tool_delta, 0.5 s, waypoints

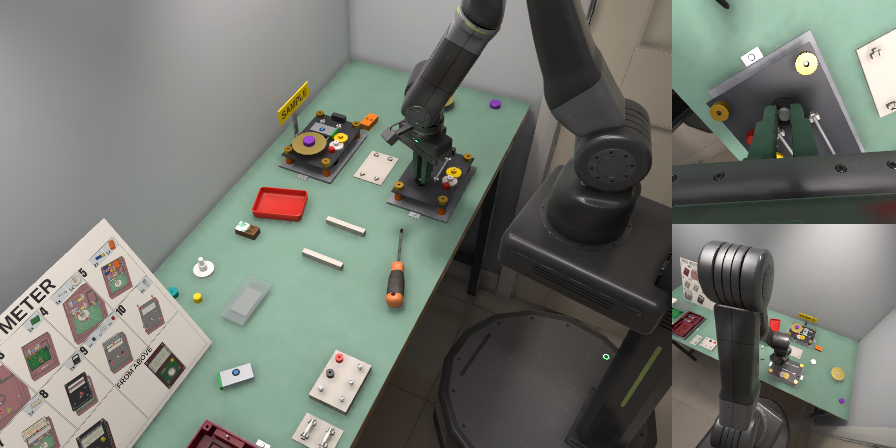R 141 877 951, 0 100 0, -60 0 80, 12. Base. Camera 947, -4 73 68, 100 5 0

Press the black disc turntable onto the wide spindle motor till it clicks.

R500500514500500500488 B500500500
